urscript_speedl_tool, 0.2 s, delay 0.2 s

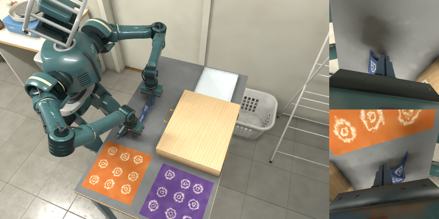R -200 1062 657, 2 100 8, -92 -1 39, 2. L -118 1065 871, -4 100 -7, 95 1 -30, 2. Base. Camera 1091, -4 79 61, 100 5 0

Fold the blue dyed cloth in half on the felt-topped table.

speedl(in_tool([0.001, -0.053, 0.016, 0.00, 0.00, 0.00]), a=5) # right
rq_move(255) # right
speedl(in_tool([-0.002, 0.056, 0.017, 0.00, 0.00, 0.00]), a=5) # left
rq_move(248) # left
set_base([0.000, 0.000, 0.00])
